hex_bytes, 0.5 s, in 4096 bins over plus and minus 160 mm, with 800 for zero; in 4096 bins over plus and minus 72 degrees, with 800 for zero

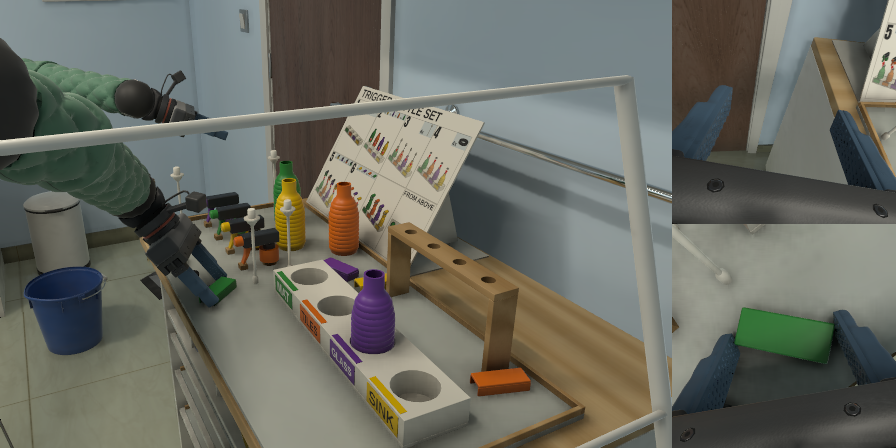R -202 473 887, 59 81 1, 1 0 -100, 75. L -280 347 1450, 89 41 22, 24 0 -97, 78. Base. Camera 498, 0 38 93, 100 0 0

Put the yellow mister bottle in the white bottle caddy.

8017FE76A80080080038C7FF8028058008008004A7800800800
